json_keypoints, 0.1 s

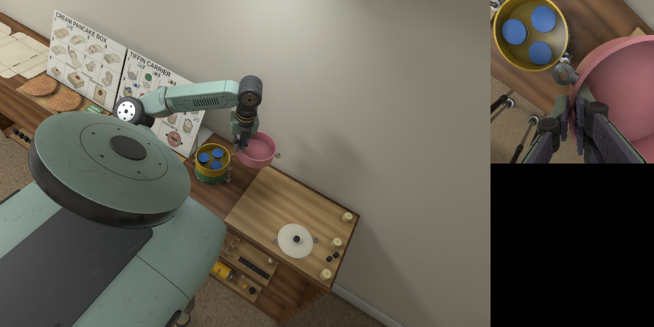R 585 -5 246, 0 0 -100, 63 -77 0, 6. Base. Camera -34 -275 1037, 57 21 -79, 52 -84 15
{"arm": {"points": [584.5, -5.4, 366.4, 576.6, 4.8, 246.4, 592.9, -15.2, 246.4]}, "base": [0.0, 0.0, 0.000]}

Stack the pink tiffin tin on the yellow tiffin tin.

{"arm": {"points": [578.4, 49.9, 380.7, 572.6, 58.4, 260.7, 584.1, 42.0, 260.7]}}
